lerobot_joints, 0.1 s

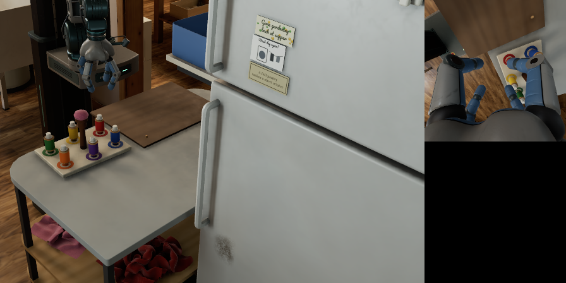R joints 41 -20 -10 120 1 69 44, 442 -210 179, 1 -1 -100, 40 -92 1, 71, tips 0 -45 157, 45 0 157, 0 45 157, -45 0 157. Torso joints 530. Camera 1808 -1103 988, -57 62 -54, 70 71 7
{"j1.pos": 40.7, "j2.pos": -19.6, "j3.pos": -9.6, "j4.pos": 120.1, "j5.pos": 1.2, "j6.pos": 68.9, "j7.pos": 44.2, "grip.pos": 44, "thumb_x.pos": 0.0, "thumb_y.pos": -45.3, "thumb_z.pos": 157.2, "index_x.pos": 45.2, "index_y.pos": 0.0, "index_z.pos": 157.2, "middle_x.pos": 0.0, "middle_y.pos": 45.0, "middle_z.pos": 157.3, "ring_x.pos": -45.3, "ring_y.pos": 0.0, "ring_z.pos": 157.3, "t1.pos": 530.5}

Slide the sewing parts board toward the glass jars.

{"j1.pos": 38.5, "j2.pos": -22.6, "j3.pos": -18.6, "j4.pos": 130.7, "j5.pos": 0.3, "j6.pos": 67.7, "j7.pos": 46.3, "grip.pos": 44, "thumb_x.pos": 0.0, "thumb_y.pos": -46.0, "thumb_z.pos": 157.2, "index_x.pos": 45.1, "index_y.pos": 0.0, "index_z.pos": 157.3, "middle_x.pos": 0.0, "middle_y.pos": 45.3, "middle_z.pos": 157.7, "ring_x.pos": -45.9, "ring_y.pos": 0.0, "ring_z.pos": 157.4, "t1.pos": 530.5}
